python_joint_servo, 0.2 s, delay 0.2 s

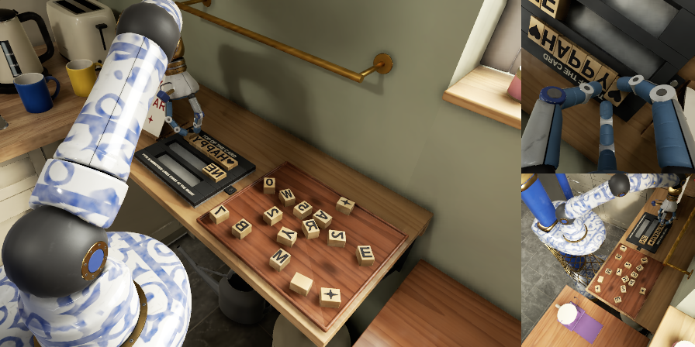R joints -28 57 30 62 -38 84 -31, 500 323 55, 0 -33 -94, 0 94 -33, 25, tips 0 -18 144, 21 9 146, -20 8 146. Torso joints 583. Base. Camera 20 -359 605, 57 51 -65, 69 -72 4
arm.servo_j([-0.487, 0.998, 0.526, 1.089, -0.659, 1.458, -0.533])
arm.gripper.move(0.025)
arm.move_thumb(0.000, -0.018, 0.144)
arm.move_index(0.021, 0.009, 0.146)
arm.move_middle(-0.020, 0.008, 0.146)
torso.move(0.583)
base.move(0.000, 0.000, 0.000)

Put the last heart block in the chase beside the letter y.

arm.servo_j([-0.488, 0.996, 0.524, 1.096, -0.658, 1.452, -0.529])
arm.gripper.move(0.010)
arm.move_thumb(0.000, -0.017, 0.144)
arm.move_index(0.014, 0.008, 0.144)
arm.move_middle(-0.013, 0.008, 0.144)
